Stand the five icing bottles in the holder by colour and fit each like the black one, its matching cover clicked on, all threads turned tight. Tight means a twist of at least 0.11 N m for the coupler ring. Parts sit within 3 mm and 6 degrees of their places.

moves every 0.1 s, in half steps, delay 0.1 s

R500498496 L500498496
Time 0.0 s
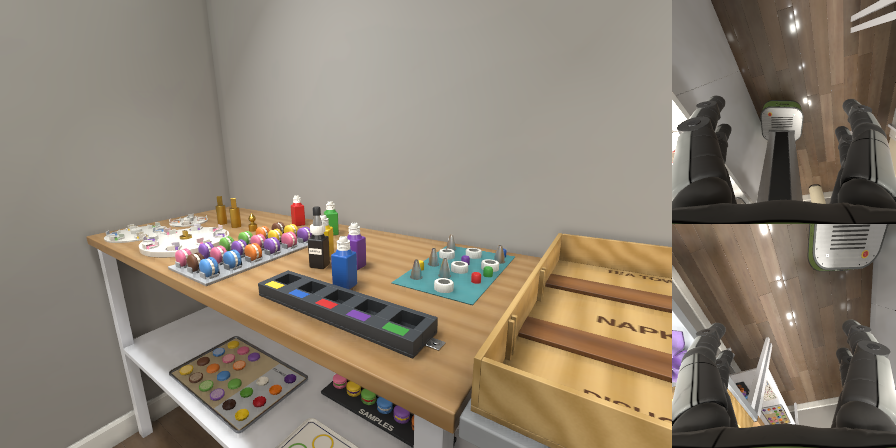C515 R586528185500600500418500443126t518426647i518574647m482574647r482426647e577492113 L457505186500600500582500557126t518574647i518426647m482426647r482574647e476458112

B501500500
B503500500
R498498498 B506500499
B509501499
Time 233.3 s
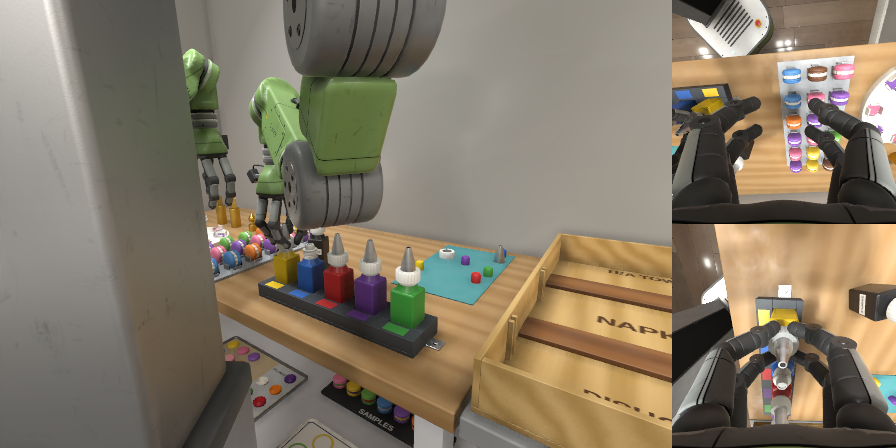C515 R474552416500600500558500582010t520487645i518513645m482515645r482484646e499516348 L432534438500600500430500572052t519534646i518466646m482466646r482534646e408495368

R500496498500466500500t498488502i500513502m500510502r500491501
R500492498502440500500t499494501i500508501m500506501r500495500
R500490498502418500500t499499500i500502500m500502500r500499500
R500490498500398500500t500502500i500499500m500499500
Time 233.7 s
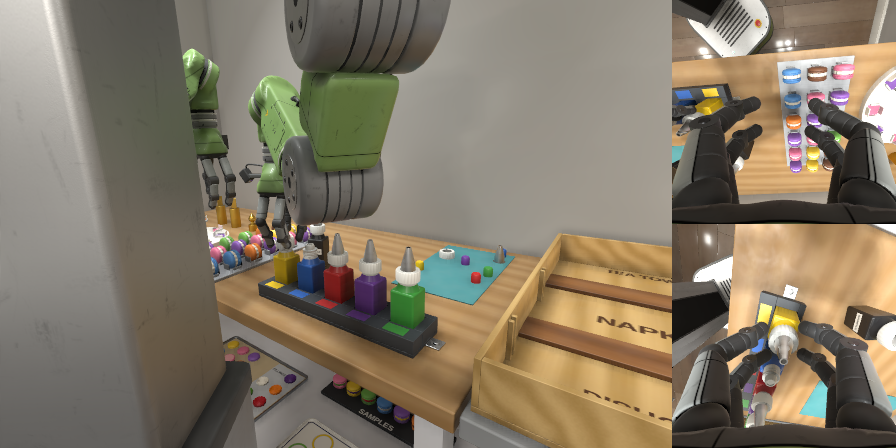C515 R474551416499600500522500598033t518476647i518525647m482524647r482476647e499514347 L432534438500600500430500572052t519534646i518466646m482466646r482534646e408495368

R500492498500386500500
R500494498500380500500
R500498498500380500500i500499500
R500500498500380500500
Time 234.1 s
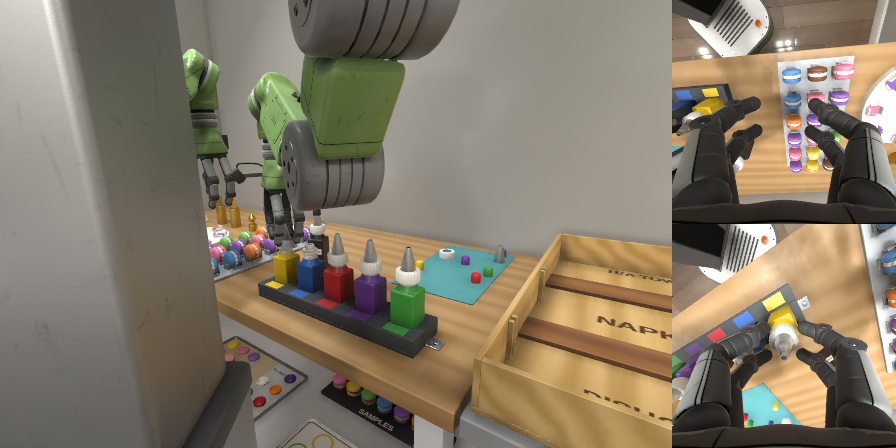C515 R474550416499600499443500582029t518478647i518523647m482523647r482477647e499510347 L432534438500600500430500572052t519534646i518466646m482466646r482534646e408495368

R500500498500378500500
R500498498502378500500
R500498498502378500500
R500498498502378500500
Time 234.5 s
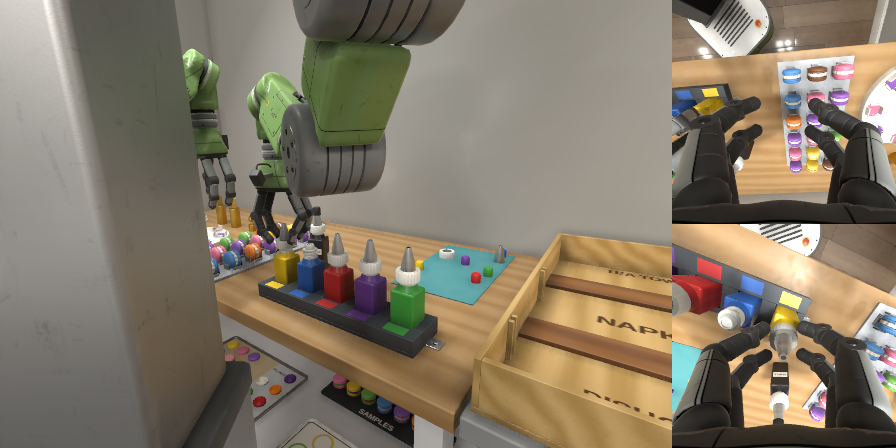C515 R474550416500600500401500510029t518478647i518523647m482522647r482477647e499506346 L432534438500600500430500572052t519534646i518466646m482466646r482534646e408495368

R500500498500378500500
R500500498500380500500
R500498498500380500500
R500498498502378500500
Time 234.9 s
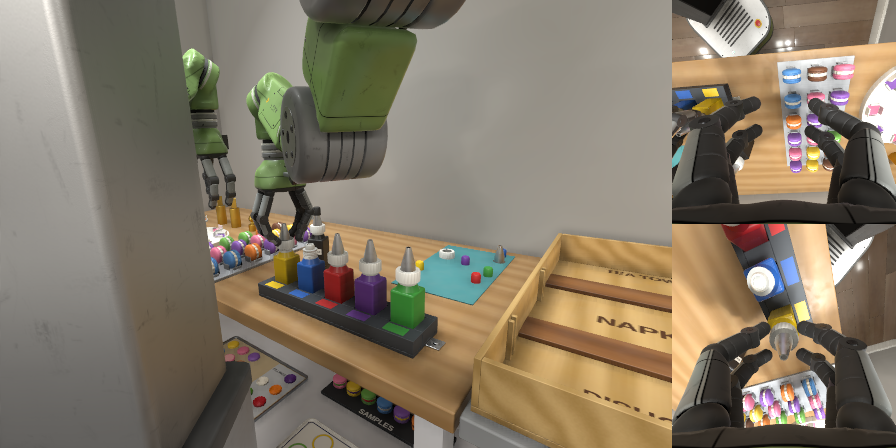C515 R474550416500600499428499431029t518478647i518523647m482522647r482477647e500502345 L432534438500600500430500572052t519534646i518466646m482466646r482534646e408495368

R500498498502378500500
R499500496500380500500
R500500498500380500500
R500500498502380500500
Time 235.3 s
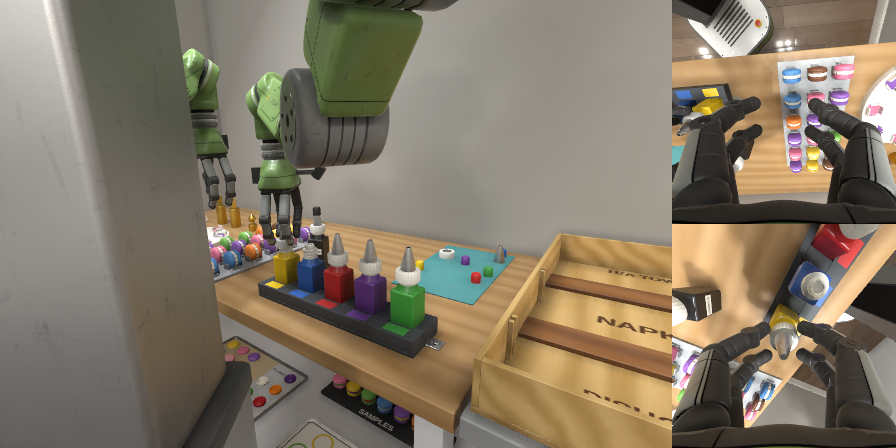C515 R474550416500600499506499400029t518478647i518523647m482522647r482477647e500498344 L432534438500600500430500572052t519534646i518466646m482466646r482534646e408495368

R502498498502378500500e501496496
R500498498502378500500e500504500
R500498498500380500500e500504500
R500498498500378500500e500502500
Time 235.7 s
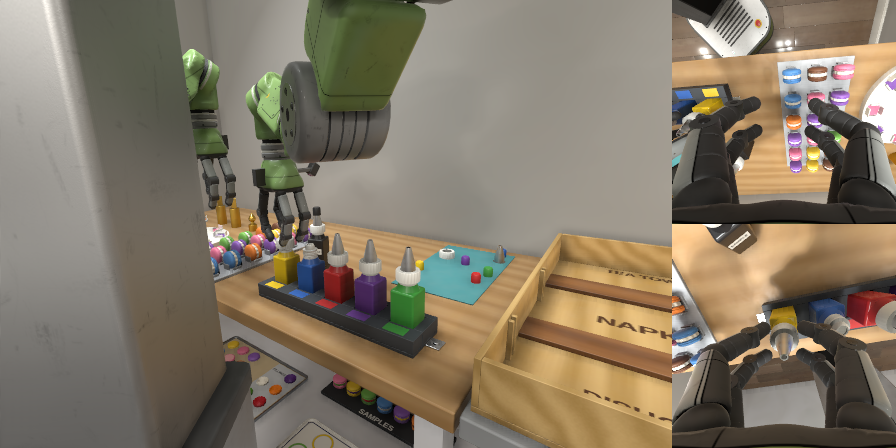C515 R474550416500600500580500439029t518478647i518523647m482522647r482477647e500498344 L432534438500600500430500572052t519534646i518466646m482466646r482534646e408495368

R500500498500378500500
R500502498502378500500
R500504498502380500500
R500508498500380500500
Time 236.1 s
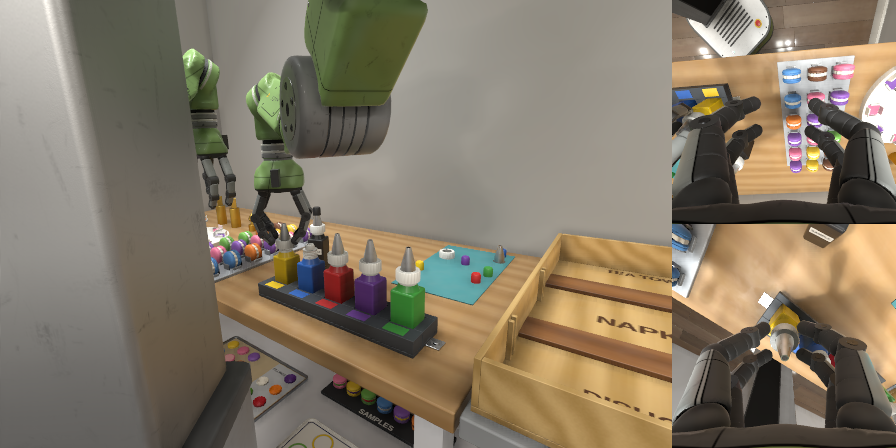C515 R474550416500600501598500521029t518478647i518523647m482522647r482477647e500496343 L432534438500600500430500572052t519534646i518466646m482466646r482534646e408495368

R502510498500386500500
R502506498500426500500
R500502498500470500500
hold
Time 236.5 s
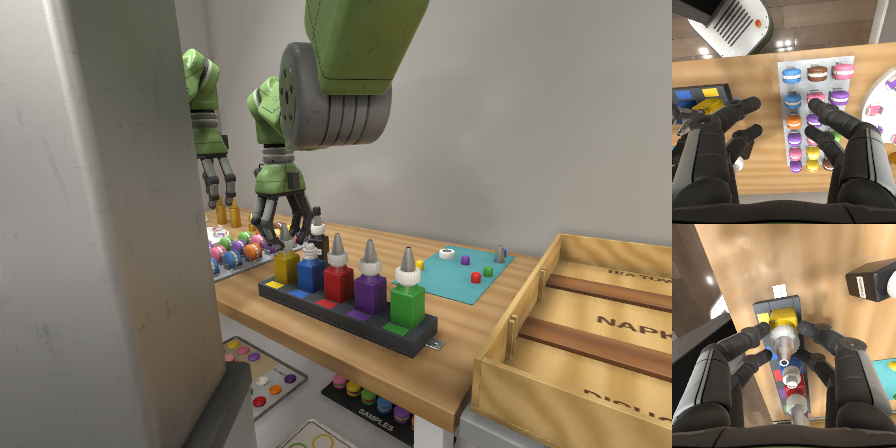C515 R474552416500600500573500569029t518478647i518523647m482522647r482477647e500494343 L432534438500600500430500572052t519534646i518466646m482466646r482534646e408495368

Re500532500
hold
hold
hold
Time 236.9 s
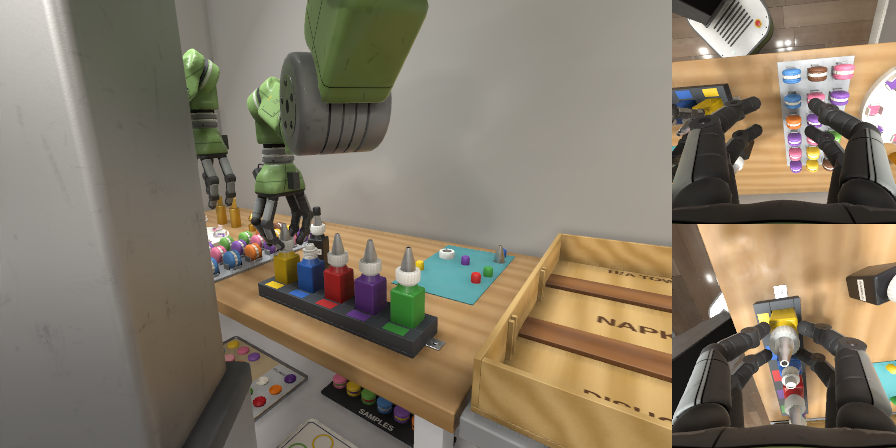C515 R474552416500600500572500569029t518478647i518523647m482522647r482477647e500496343 L432534438500600500430500572052t519534646i518466646m482466646r482534646e408495368

R500500498500502500500t500503500i500497500m500496500r500503500
R500502498500504500500t500506500i500494500m500494500r500505500
R500502498500508500500m500494500r500505500
R502500498500514500500t500506500i500494500m500494500r500505500
R502498498500532500500t500506500i500494500m500494500r500505500
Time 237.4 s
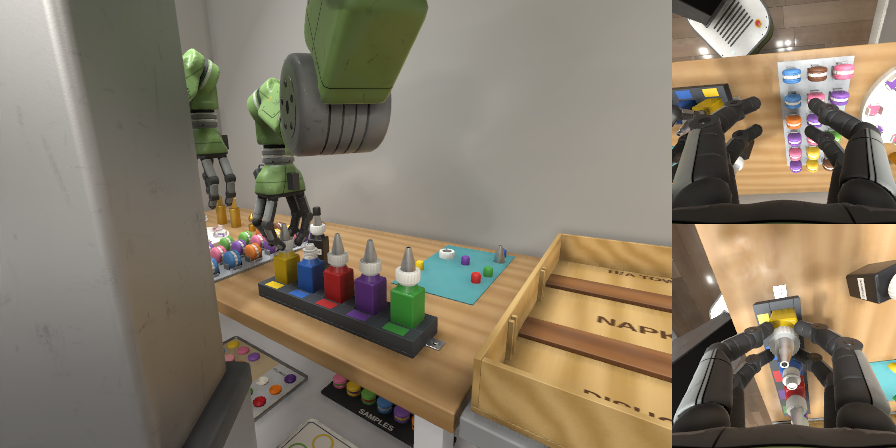C515 R474552416500600500575500566018t518483647i518518647m482518647r482482647e500496344 L432534438500600500430500572052t519534646i518466646m482466646r482534646e408495368

R500498498500552500500t500503500i500494500m500499499r500505500
R500500498500580500500t500502499i500498499m500496498r500502499
R500500498500602500500t500510495i500486493m500484493r500513494
R502500498500614500500t500518491i500475487m500472487r500524488
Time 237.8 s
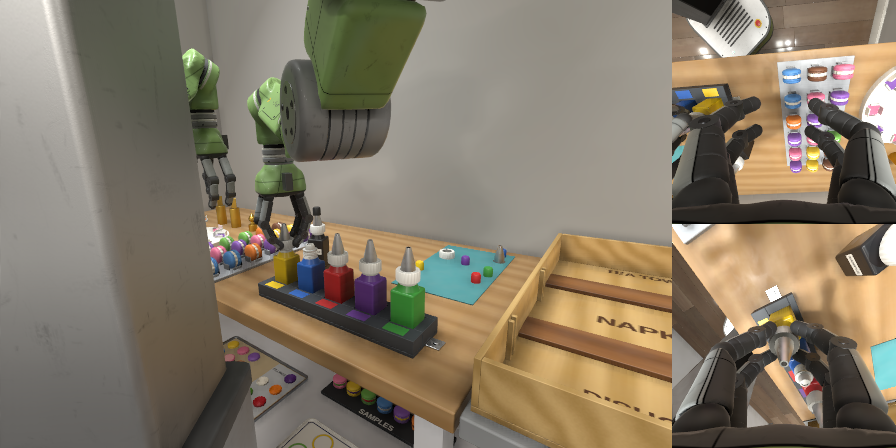C515 R474552416500600500596500527014t518485647i518515647m482516647r482484647e500499344 L432534438500600500430500572052t519534646i518466646m482466646r482534646e408495368

R500498498500616500500t500523488i500469482m500467482r500531483
R500498498500618500500i500470484m500469483r500530484
R498498498500616500500i500471484
R500498498500618498500
